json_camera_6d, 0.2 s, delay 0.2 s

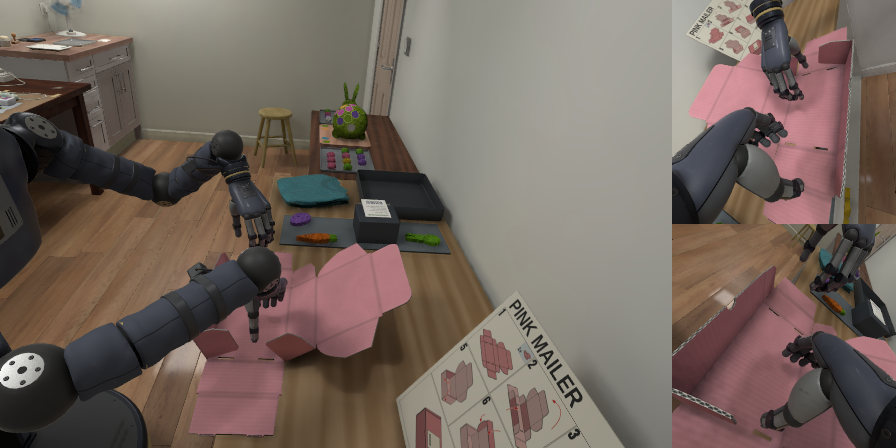R -160 191 840, -9 87 48, -4 -48 88, 83, tips 14 -2 124, 21 96 125, 3 96 125, -13 96 122, -27 96 107. L -212 36 975, -8 87 49, -64 -43 64, 62, tips 15 -10 125, 21 -87 126, 4 -86 125, -12 -86 122, -27 -89 109. Base. Camera 1428, 8 -86 -50
{"right": {"position": [-0.160, 0.191, 0.840], "rotation": [-0.995, -0.058, -0.076, -0.039, -0.481, 0.876], "gripper": 0.083, "thumb": [0.014, -0.002, 0.124], "index": [0.021, 0.096, 0.125], "middle": [0.003, 0.096, 0.125], "ring": [-0.013, 0.096, 0.122], "little": [-0.027, 0.096, 0.107]}, "left": {"position": [-0.212, 0.036, 0.975], "rotation": [-0.765, 0.263, -0.588, -0.639, -0.426, 0.640], "gripper": 0.062, "thumb": [0.015, -0.010, 0.125], "index": [0.021, -0.087, 0.126], "middle": [0.004, -0.086, 0.125], "ring": [-0.012, -0.086, 0.122], "little": [-0.027, -0.089, 0.109]}, "base": [0.000, 0.000, 0.000]}

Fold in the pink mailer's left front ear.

{"right": {"position": [-0.164, 0.234, 0.863], "rotation": [-0.996, -0.058, -0.072, -0.036, -0.482, 0.876], "gripper": 0.083, "thumb": [0.015, -0.001, 0.124], "index": [0.021, 0.096, 0.125], "middle": [0.004, 0.095, 0.125], "ring": [-0.013, 0.096, 0.122], "little": [-0.028, 0.096, 0.106]}, "left": {"position": [-0.223, 0.024, 0.983], "rotation": [-0.695, 0.307, -0.651, -0.715, -0.397, 0.576], "gripper": 0.058, "thumb": [0.015, -0.010, 0.125], "index": [0.021, -0.085, 0.126], "middle": [0.004, -0.084, 0.125], "ring": [-0.012, -0.086, 0.122], "little": [-0.027, -0.087, 0.109]}, "base": [0.000, 0.000, 0.000]}
